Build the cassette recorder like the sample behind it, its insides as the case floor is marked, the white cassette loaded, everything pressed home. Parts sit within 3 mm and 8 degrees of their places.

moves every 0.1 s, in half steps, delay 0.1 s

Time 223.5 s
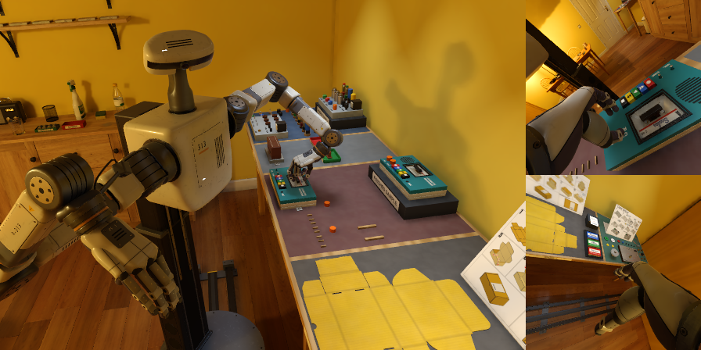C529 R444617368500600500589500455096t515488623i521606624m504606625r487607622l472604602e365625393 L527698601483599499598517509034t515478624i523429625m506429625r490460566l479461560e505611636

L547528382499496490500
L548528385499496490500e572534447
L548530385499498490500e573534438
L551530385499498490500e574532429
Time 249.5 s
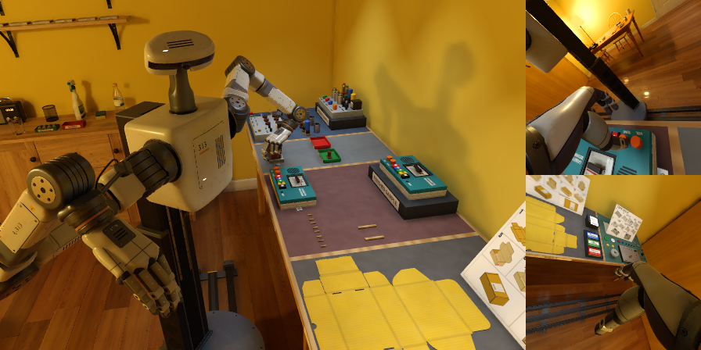C529 R444617368500600500589500455096t515488623i521606624m504606625r487607622l472604602e364625393 L500691638484598488577520560056t515496625i524425625m506425625r490460566l478461560e471595643

L463424494t500498500e441460487
L469440496
L478458497
L487478498
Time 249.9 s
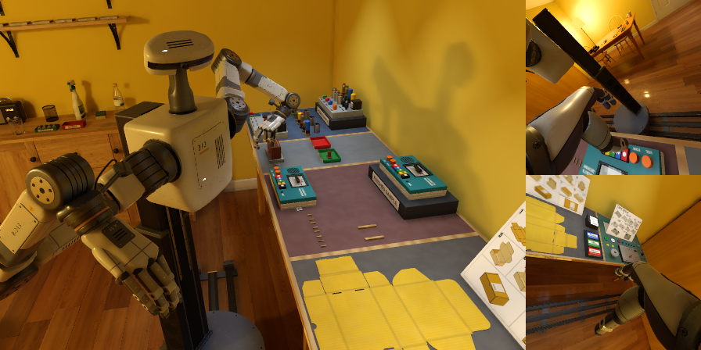C529 R444617368500600500589500455096t515488623i521606624m504606625r487607622l472604602e364625393 L492674637484598488577520560070t515496625i524411625m506411625r490460566l478461560e459587640

L496490499
hold
hold
hold
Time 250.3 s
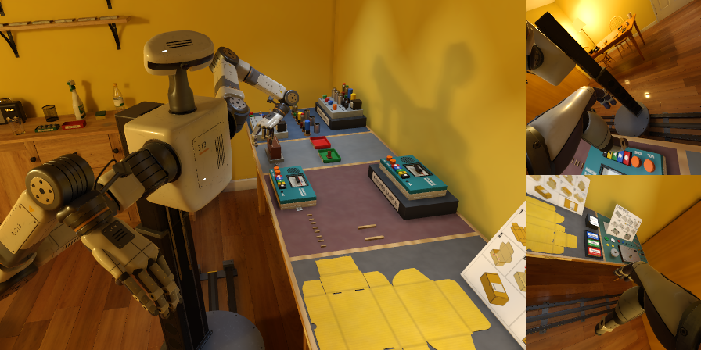C529 R444617368500600500589500455096t515488623i521606624m504606625r487607622l472604602e364625393 L491672637484598488577520560070t515496625i524411625m506411625r490460566l478461560e457585640

hold
hold
hold
hold
